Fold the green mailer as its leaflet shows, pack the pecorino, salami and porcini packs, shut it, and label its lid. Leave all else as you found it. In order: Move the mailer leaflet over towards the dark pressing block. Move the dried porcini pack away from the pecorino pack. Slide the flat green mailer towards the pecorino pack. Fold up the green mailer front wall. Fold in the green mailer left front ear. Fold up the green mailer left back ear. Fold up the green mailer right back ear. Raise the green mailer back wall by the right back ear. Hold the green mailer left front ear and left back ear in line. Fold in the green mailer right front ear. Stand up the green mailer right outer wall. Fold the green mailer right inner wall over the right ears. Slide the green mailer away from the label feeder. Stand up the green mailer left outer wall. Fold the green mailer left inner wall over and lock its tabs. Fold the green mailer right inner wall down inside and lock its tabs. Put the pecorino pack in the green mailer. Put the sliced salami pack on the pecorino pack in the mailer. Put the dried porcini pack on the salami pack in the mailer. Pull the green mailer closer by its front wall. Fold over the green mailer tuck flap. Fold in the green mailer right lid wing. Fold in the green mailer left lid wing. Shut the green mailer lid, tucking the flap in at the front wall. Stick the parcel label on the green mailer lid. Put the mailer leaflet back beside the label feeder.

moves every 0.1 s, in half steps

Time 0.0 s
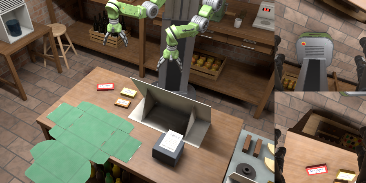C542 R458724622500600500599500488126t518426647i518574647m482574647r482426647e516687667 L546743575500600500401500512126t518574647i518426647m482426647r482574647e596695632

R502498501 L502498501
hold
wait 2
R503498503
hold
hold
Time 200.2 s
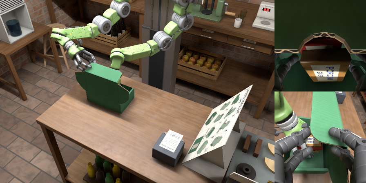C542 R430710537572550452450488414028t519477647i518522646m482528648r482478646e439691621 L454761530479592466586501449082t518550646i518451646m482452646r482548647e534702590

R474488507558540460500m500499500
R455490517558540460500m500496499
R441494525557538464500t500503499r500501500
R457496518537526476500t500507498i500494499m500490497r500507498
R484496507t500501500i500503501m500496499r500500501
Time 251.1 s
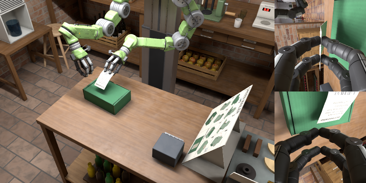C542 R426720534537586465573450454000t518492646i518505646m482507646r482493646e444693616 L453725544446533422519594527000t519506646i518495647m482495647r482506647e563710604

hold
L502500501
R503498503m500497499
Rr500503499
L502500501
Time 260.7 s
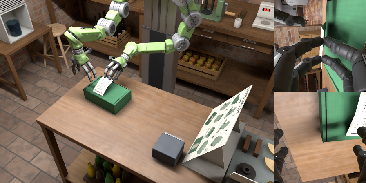C542 R420730542510599495580490441124t518430647i518570647m482570647r482430646e449690610 L452735543443530423517595524000t519511645i518497644m482497644r482510645e564712604

R550548481 L508516507516500487500r499496499
R530556490 L505514504522500483500r499496499
R514558497497500501500 L502512505524500483500i500504498r499495498
R506550500 L500510504521500485500r499495498
R501540503 L502510505515500489500r499495498
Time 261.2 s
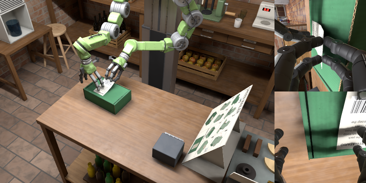C542 R428744539509599495580490441124t518430647i518570646m482570647r482430646e453696611 L454740544449550430529587540000t519511645i518497644m482497644r482510645e561710604

R501532503 L503506503509500493500r499496498
R501532503 Lr499496499
R502530505 L501498503503500499500r499495498
R505528504i500497502 Lr499494498
R506524502i500495502m500496502 Lr499494497
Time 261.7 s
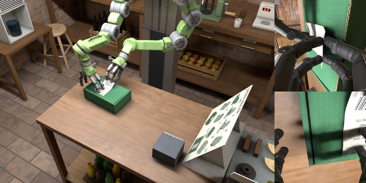C542 R427748539511599491580486442126t518430647i518574645m482574645r482430646e452698613 L454741545451555433533583544000t518512646i518498644m482498644r482511646e560709604

Ri500493503m500494503 Lr499494497
Rm500493503 Lt500497498i500502499m500504498r499493497
Ri500492503m500492503 Lt500499499i500501499m500502499r500496499
Ri500492503m500491504 Lt500501500i500501500m500499500r500499500
R505520504510502506500i500491503m500491504 Li500499500r500501500
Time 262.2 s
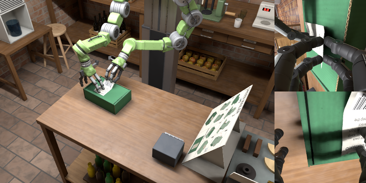C542 R427748538512599490580485442126t518430647i518573645m482574645r482430646e452699613 L454741544451555433533583545000t518513646i518498643m482498643r482512647e560709604

Ri500491503m500490504 Lt500502500i500498500m500498500r500502499
Ri500491503m500490504 Lt500502500i500497500m500497500r500502499
Ri500490503m500489504 Lt500503500i500496500m500496500r500502499
Rm500489504 Lt500508500i500486502m500487502r500507499
Ri500490503m500488504 Lt500509500i500486503m500486503r500508500
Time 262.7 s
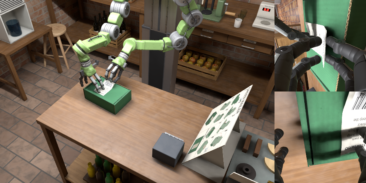C542 R428748538512599490580484442125t518430647i518572646m482573646r482430646e452698613 L454741545450555433532583545009t518518646i518493644m482493644r482517647e560709604

Rm500488504 Lt500509500i500487503m500487503r500507500
Ri500490504m500487504
Ri500489504 Lt500499500r500504499
Rm500487504 Lt500499500i500498500m500498500r500501499
Rm500486504 Lt500498500i500505499m500505499r500495499
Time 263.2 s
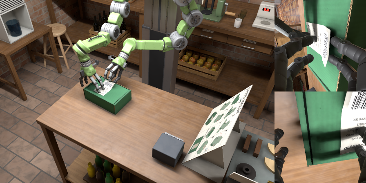C542 R428748538513599490580484442125t518430647i518571647m482572646r482430646e452698613 L454741545450555433532584544028t518524646i518480647m482480647r482523646e560709604

Lt500491497i500515495m500515495r500485495
Ri500489503m500486504 Lt500485494i500524490m500524490r500476491
L502498501503500499500t500499501i500494501m500495501r500502501
Rm500485504 L506498507506500496500m500487504
L507498509507500494500t500508504m500482506r500515505
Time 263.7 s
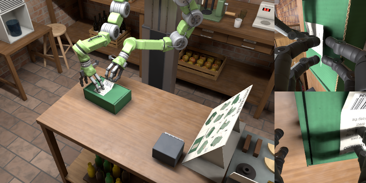C542 R428748538513599490580484442124t518430647i518570647m482571646r482430646e452698613 L454740545451557434533582546015t518518646i518487644m482487644r482514645e560709604

L507498509508500495500i500492502m500491502
L507498509508500495500m500497501r500502500
Rm500485504 L510496512m500499500
L514496518
L515494521
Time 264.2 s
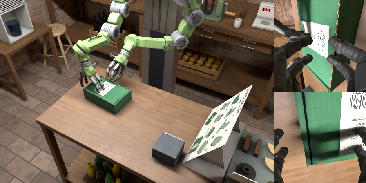C542 R428748538513599490580484442124t518430647i518570647m482571646r482430646e452698613 L457740549453562437536579550026t518521647i518479646m482479647r482521646e562708604

Rm500484505 L511494515
L506498507
hold
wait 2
Rm500483504
hold
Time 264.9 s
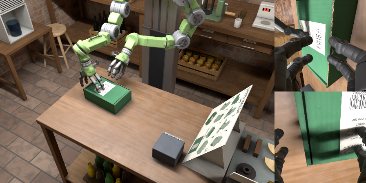C542 R428748538512599490580484442123t518430647i518570647m482571646r482430646e452698613 L459739552453562437536579550026t518521647i518479646m482479647r482521646e564708604

L497500497
hold
L497502497
hold
Rm500483504
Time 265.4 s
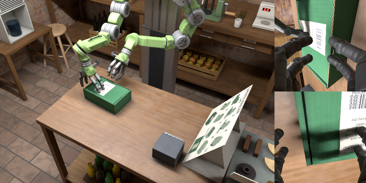C542 R428748538512599490580484442123t518430647i518570647m482571646r482430646e452698613 L459739551453562437536579550026t518521647i518479646m482479647r482521646e564708604

R501520509 L497498497t500497500i500502500m500503500r500497500
R500508506i500491502 L488494482t500495500i500504500m500505500r500495500
R499494502 L479490466501500498500t500495500i500505500
R495484496505502510500 L472492457t500495500i500505500m500505500r500495500
R490480492497502514500i500496501 L469498458t500496500i500505500m500505500r500496500
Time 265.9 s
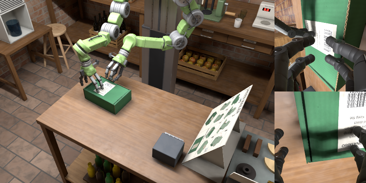C542 R428746537511599492580487442117t518430647i518563648m482564648r482430646e452697612 L456738546453562437537578550017t518516647i518483646m482483647r482517646e558708603

R489486489491500513500i500505499m500494502 L471508463t500492497i500510496m500510496r500490496
R491498490487500512500i500508498m500507499 L476514467t500499500i500501500m500502500r500498500
R496512494490500509500m500513497 L480522473i500500501
R500520500495500507500i500505499m500513496 L488528482i500497502
R502520501m500509497 L501522498
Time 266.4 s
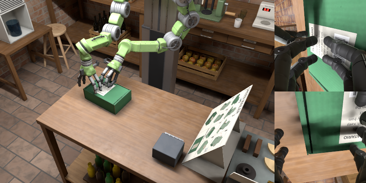C542 R425746534501599483581489442123t518430647i518570646m482565648r482430646e454700614 L448742536453562437537578550010t518513647i518487647m482488646r482511646e550709601

R503520503 L512512513
L518510520r500506502
R503508503i500497501 L520508521
R499468508502500507500 L519506522r500509503
R490424520498500512500i500495502 L521498519r500511503
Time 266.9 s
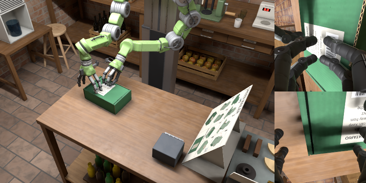C542 R425745535501598482581489443125t518430647i518572646m482569647r482430646e454700615 L451743540453562437537578550009t518512646i518487647m482487646r482506645e554709602

R473400537488500521500i500497501e507504526 L522456504503496503500r500512503
R456404554483500528500i500499500 L526414482508492507500r500512503
R448410553480500529500i500501500 L537406450516482515500r500502501
R440408543481500527500 L550424421522474521500r500497499
R436410533484500526500 L558440405525470525500r500495499
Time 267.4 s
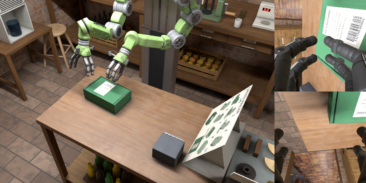C542 R412720546480592467583498444124t518430647i518570647m482570647r482430646e455702624 L460726531454564439522575562010t518513647i518487647m482487646r482517648e555706603

R436410527484500524500 L560444401526468523500
R436410527484500524500 L562444402526468523500
R435408529484500526500 L563442404525468525500
R437408529484500526500 L564444407525468525500
R438406528484500526500 L569446409527468525500
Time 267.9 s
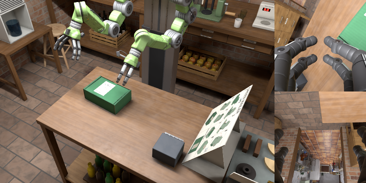C542 R394695552461580454582508444124t518430647i518570647m482570647r482430646e451700626 L476711505456569442486559580010t518513647i518487647m482487646r482513647e549701595

R438410528484500524500 L585458419530464527500
R439414526482500523500e467492496 L600472429535460531500
R446422522485500522500e467494496 L609482439536456533500
R458436520489500517500e471494493 L615486446536456533500
R478462513492500510500e482498497 L615486446536456533500
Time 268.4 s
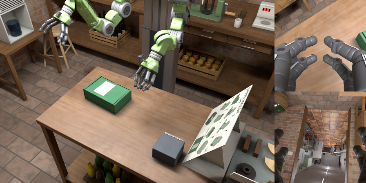C542 R378674558447564444580516443124t518430647i518570647m482570647r482430646e442697624 L503704486455573449444522580010t518513647i518487647m482487646r482513647e550694584

Re497500501 L617486447538456534500e512484475
L615488446536456533500
L613488445536458533500
R502500501 L602488453533462530500
L582490465526470523500
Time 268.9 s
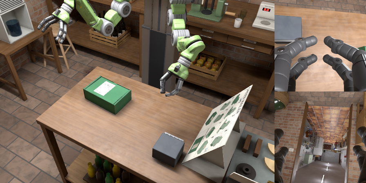C542 R377672558447562443580516442124t518430647i518570647m482570647r482430646e442697625 L532701472450575456418476552010t518513647i518487647m482487646r482513647e558685571

L546494481515482512500
L515496495
hold
hold
hold
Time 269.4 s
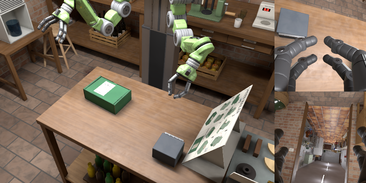C542 R377672558446562443580516442124t518430647i518570647m482570647r482430646e442697625 L538701470449575457416468544010t518513647i518487647m482487646r482513647e560683568

hold
L501498503
hold
L500496504
hold
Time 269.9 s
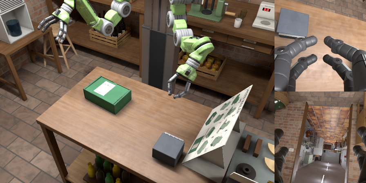C542 R377672558446562443580516442124t518430647i518570647m482570647r482430646e442697625 L538700470449575457416468544010t518513647i518487647m482487646r482513647e560683568

hold
hold
R501494503 L501494503
R501480503e499484497 L501482503e498480499
R501464503e501464498 L501464503e499460502
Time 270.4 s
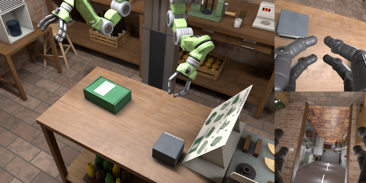C542 R377670558446562443580516442124t518430647i518570647m482570647r482430646e441695625 L538699470449575457416468544010t518513647i518487647m482487646r482513647e560681568

R500452504e502452501 L501452503e499448502
R500450504e502448501 L501448503e500448500
R501452503e501452498 L501452503e500452500
R501462503e501462498 L501462503e500462500
R499478502e501478498 L499478502e500480500
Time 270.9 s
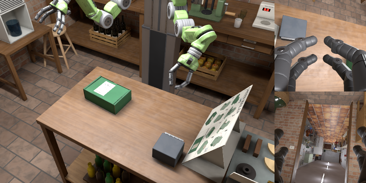C542 R377658558446562443580516442124t518430647i518570647m482570647r482430646e442683625 L539686470449575457416468544010t518513647i518487647m482487646r482513647e560668568

R499492502
hold
L501498503
hold
hold
B499502500
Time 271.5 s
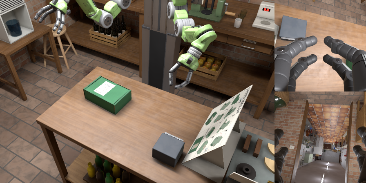C542 R377657558446562443580516442124t518430647i518570647m482570647r482430646e442682625 L538686470449575457416468544010t518513647i518487647m482487646r482513647e560668568

B498509500
B496518499
B494527498
B492536498
B491543498
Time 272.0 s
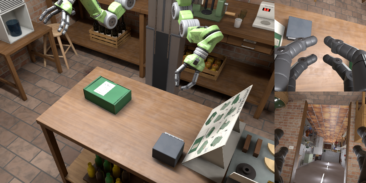C542 R386658556447562443580515442124t518430647i518570647m482570647r482430646e452682622 L547686467450575457416469544010t518513647i518487647m482487646r482513647e571668564

B489549498
B488554498
B487558497
B487560497
B486561497
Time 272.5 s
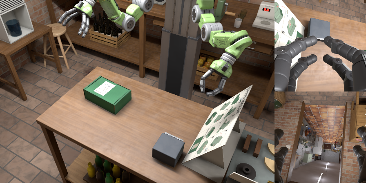C542 R415658547446562443579516441124t518430647i518570647m482570647r482430646e480682613 L575686457449575457416468545010t518513647i518487647m482487646r482513647e598668554

B487561497
B487560497
B488556498
B488552498
R496500505500500500500 B490546498
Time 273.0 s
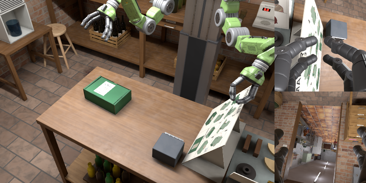C542 R445657537445562444579516441124t518430647i518570647m482570647r482430646e510682603 L604686445448575458417468546010t518513647i518487647m482487646r482513647e627668543

B491539498
B493532498
B495524499
B497515499
hold
